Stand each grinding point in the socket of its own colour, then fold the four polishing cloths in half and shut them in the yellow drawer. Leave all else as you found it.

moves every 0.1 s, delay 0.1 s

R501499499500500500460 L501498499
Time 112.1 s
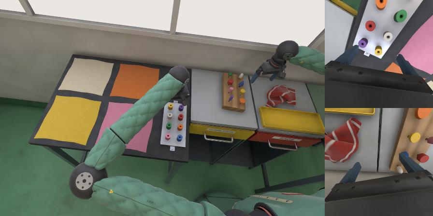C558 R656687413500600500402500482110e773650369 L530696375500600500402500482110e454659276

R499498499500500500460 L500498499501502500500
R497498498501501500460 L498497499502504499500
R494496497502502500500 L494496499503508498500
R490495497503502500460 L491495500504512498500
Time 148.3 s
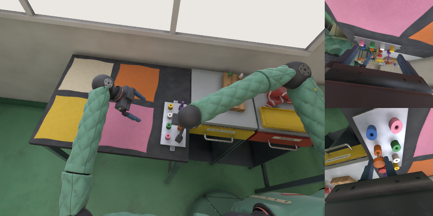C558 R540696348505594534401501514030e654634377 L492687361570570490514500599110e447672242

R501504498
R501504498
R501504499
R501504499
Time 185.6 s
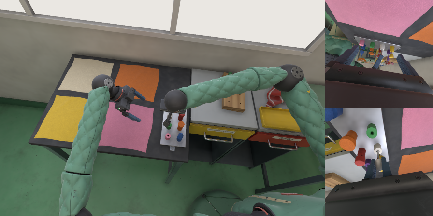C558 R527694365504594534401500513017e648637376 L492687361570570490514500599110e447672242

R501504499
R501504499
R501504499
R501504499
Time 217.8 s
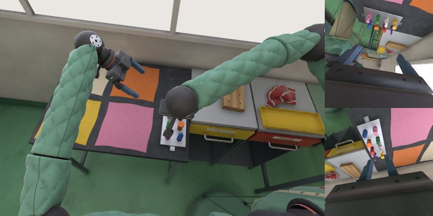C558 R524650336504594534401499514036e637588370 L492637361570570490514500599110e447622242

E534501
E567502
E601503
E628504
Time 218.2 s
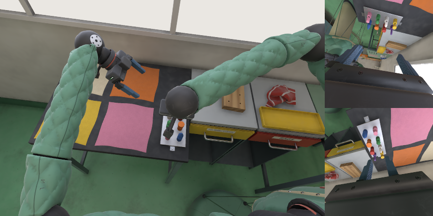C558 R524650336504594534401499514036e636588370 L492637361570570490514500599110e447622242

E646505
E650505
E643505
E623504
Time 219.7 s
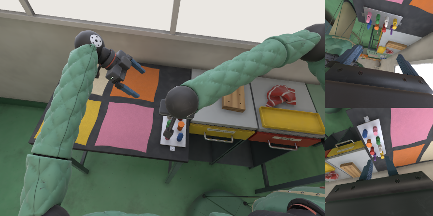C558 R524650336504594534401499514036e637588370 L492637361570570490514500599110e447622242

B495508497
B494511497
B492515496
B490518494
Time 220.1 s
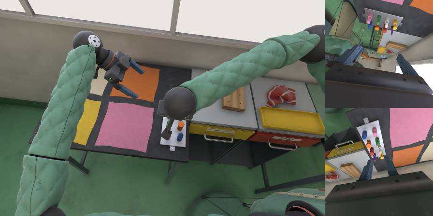C558 R522650334504594534401499515036e633588366 L489637359570570490514500599110e442622240

B488521492
B487524492
B485527491
B484530490
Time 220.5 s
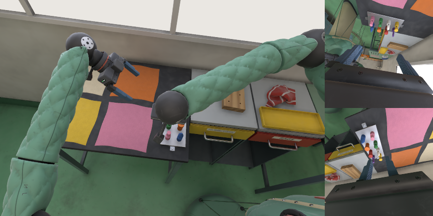C558 R516650330505594534401499517036e628588359 L484637356570571488517500599110e434622238

B482532490
B481535489
B480536488
B479538487
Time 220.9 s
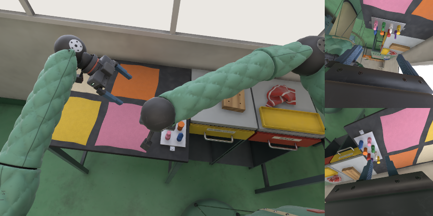C558 R507650324506594534402499520036e620588350 L476637351570570486520500598110e422622235

B478540487
B478541486
B477541486
B476543486
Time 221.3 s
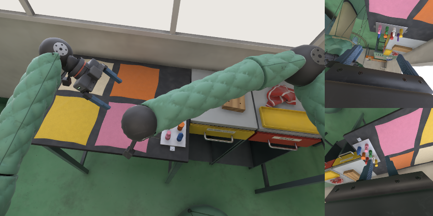C558 R497650319508594534403499523036e613588342 L468637347569570484523500597110e411622233

B476544486
B476545485
B476544485
B476543486
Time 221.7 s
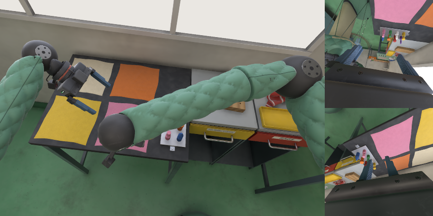C558 R484650311509594533404499528036e598588328 L455637341568570480528500596110e392622229

B476544485
B477543485
B477542486
B478539488
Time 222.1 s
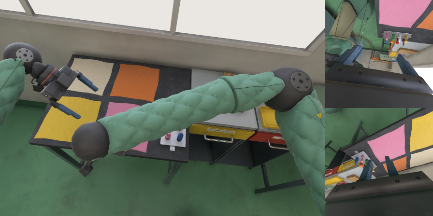C558 R473650306510594533405499532036e590588319 L446637337567570478531500595110e380622228

B479538488
B480537488
B481535488
B482533489
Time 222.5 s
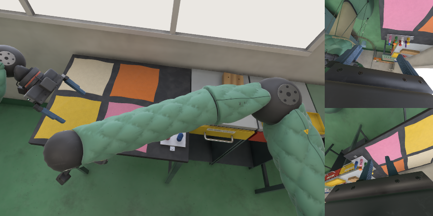C558 R462650301512594533406499535036e579588310 L435637332567570476534500594110e366622226

B483529490
B485527491
B486525491
B488522493
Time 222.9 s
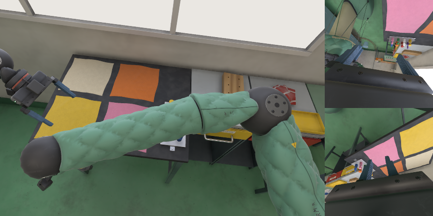C558 R453650297513594532407499538036e570588303 L427637329566570473537500593110e355622225

B490519494
B491516495
B493512496
B495509497
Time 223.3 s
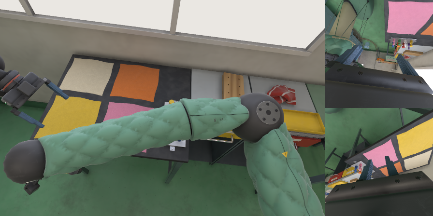C558 R446650295513594532408499540036e563588298 L421637328565570472539500592110e346622225

B497506498
hold
hold
hold
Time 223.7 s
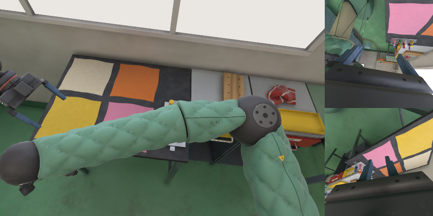C558 R445650294513594532408499540036e562588297 L420637327565570472540500592110e345622225

E499500
E485499
E458498
E424495
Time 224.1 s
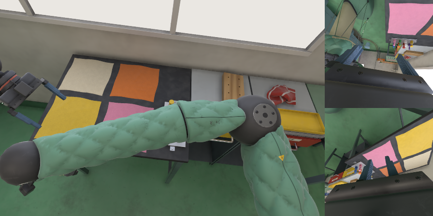C558 R445650294513594532408499540036e562588297 L420637327565570472540500592110e345622225

E391493
E367491
E353490
E351490
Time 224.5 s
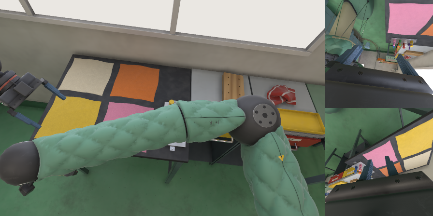C558 R445650294513594532408499540036e562588297 L420637327565570472540500592110e345622225

E362490
E386492
E418494
hold
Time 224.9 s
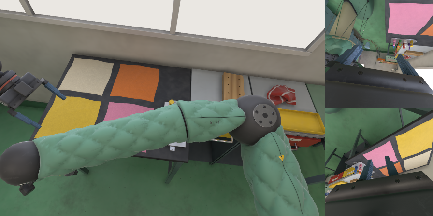C558 R445650294513594532408499540036e562588297 L420637327565570472540500592110e345622225

hold
hold
hold
hold
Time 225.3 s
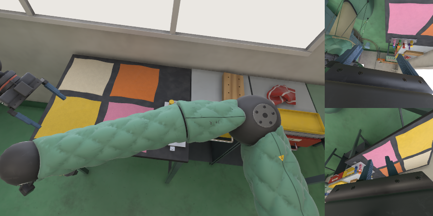C558 R445650294513594532408499540036e562588297 L420637327565570472540500592110e345622225

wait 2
R509499500500502500496 L502500499500500501460
R519501501500504501500 L504502501501499502460
R533502504499506501500 L507505503501499503460
R544503506498508501500 L509507504501498504465
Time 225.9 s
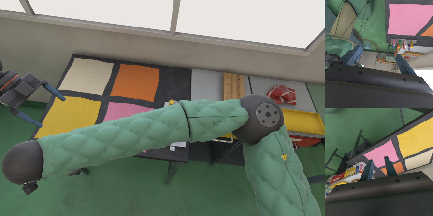C558 R449651295514594531410499543032e569588298 L421638328564572473539500592080e345622226

R550504507498510502500 L509509505501498505500
R550505506498511502500 L508510505502498506500
R548504506498510501500 L508509505502498506500
R548504506498510501500 L508509505502498505500
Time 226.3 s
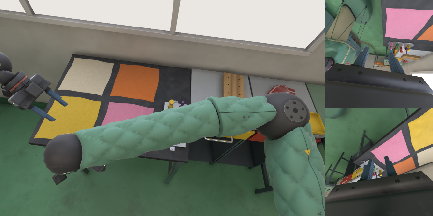C558 R469653298515595527417498555032e588590301 L424643330559577476536501593056e346622228

R549504506498511501500 L508509505502498505500
R549504506498510501500 L509509505501498505500
R550504506498510501500 L509509505501498505500
R549505506498510501500 L509509505502498505500
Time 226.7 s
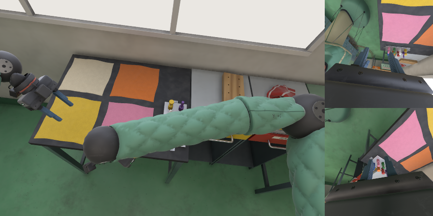C558 R486655301517596523424498566032e603591302 L427647333555581478534502594056e347622230

R548504506498510501500 L508509505502498505500
R548504506498510501500 L508509505502498505500
R549504507498511501500 L508510505501498506500
R549504506498511501500 L508509505501498506500
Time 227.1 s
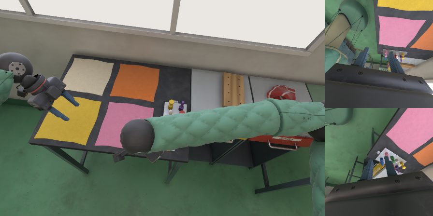C558 R509658305518597517436499577032e628595299 L430652336549585482531502595056e348622234

R549504506498510501500 L508509505501498505500
R548505506499510502500 L508509504502498505500
R547509507500510503500e543512485 L508509504502498505500
R545513507502511503500e541512484 L509508505502498505500
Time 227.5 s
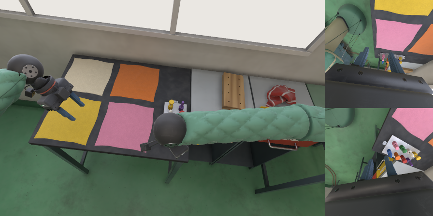C558 R529661308517598512448499586032e648599292 L433656338543589485528503596056e349622237

R543517508504512504500e541516483 L508509506502498505500e507498515
R542520508506512505500e542519481 L508509505501498505500
R541522508506512506500 L508508505501498505500
R541523509506512506500 L509509505502498505500
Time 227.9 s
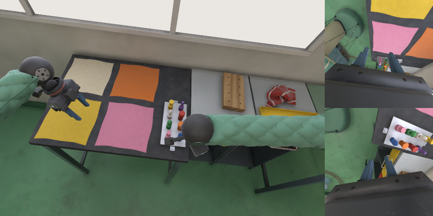C558 R547669312513598515464490593032e666606284 L437661341537592487525503597056e351622240

R542523509507512506500 L508509505502498505500
R542523509507512506500 L508509505502498506500
R541522508507511505500 L508509505501498506500
R542522509507512506500e534518471 L508509505501498505500
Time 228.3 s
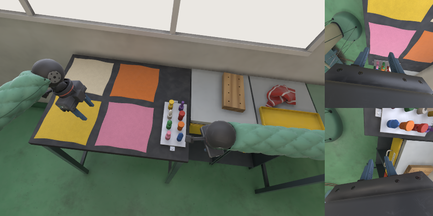C558 R564679316508597522482479596032e683614272 L440665344530595491522503598056e353622244

R541522509507512506500 L507509505502499505500
R542523509506512506500 L507509505502498505500
R540523509506511505500 L508508505502498505500
R537524510506510505500 L509509505501498505500e510497517
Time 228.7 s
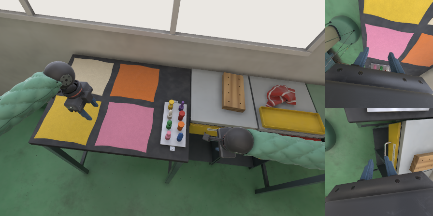C558 R580688320504595530500470595032e697622259 L442670346523597493519502598056e355623248

R529527511506507503500 L509509505501498505500e510497517
R520529512505503501500 L508508506502498506500
R513530512504501500500 L507509505502498505500
R512532513504500500500 L508509505501498505500
